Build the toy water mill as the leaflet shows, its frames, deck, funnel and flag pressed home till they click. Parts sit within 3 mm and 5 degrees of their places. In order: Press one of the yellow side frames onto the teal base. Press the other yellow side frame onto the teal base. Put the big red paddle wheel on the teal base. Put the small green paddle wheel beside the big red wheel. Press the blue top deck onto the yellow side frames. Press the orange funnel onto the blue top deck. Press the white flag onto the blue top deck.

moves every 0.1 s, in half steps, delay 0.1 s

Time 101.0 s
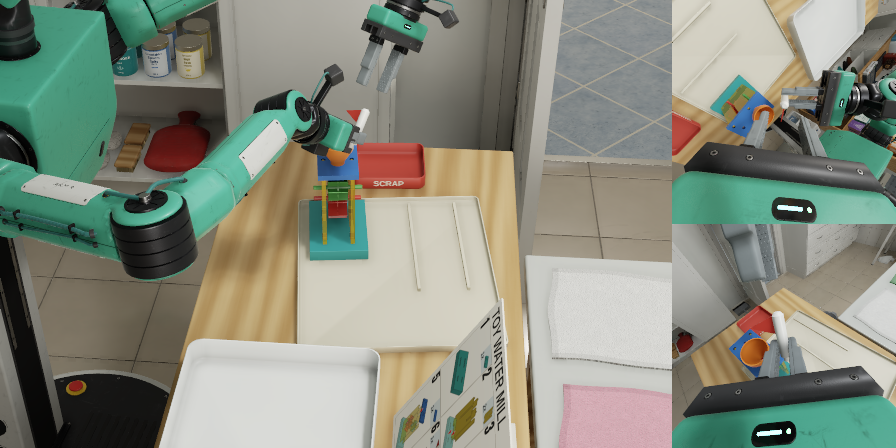C538 R510767660554558561575500433013e440728542 L517749668462582457435443449044e475721759

L491524478504496502500
L488534471504494502500
L486536472504494502500
L484534479
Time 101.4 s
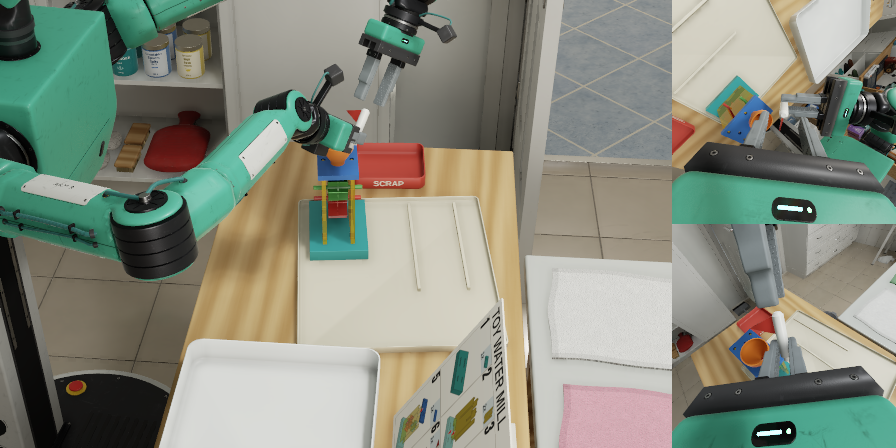C538 R510767660554558561575500433013e440728542 L515756662462583458438444445044e476723757

L484528485
L485520489
L489514491
hold
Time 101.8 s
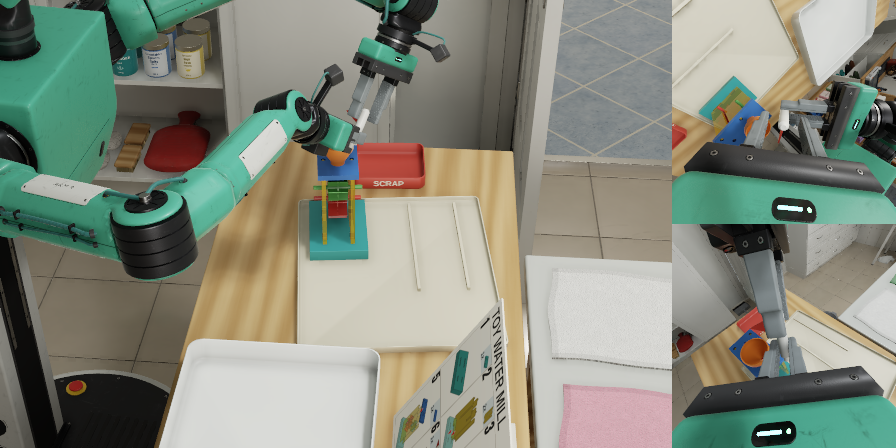C538 R510767660554558561575500433013e440728542 L512761660462583458438444445044e476725757

hold
L497498500500500500460
L497498500500500500460
L497498500500500500460
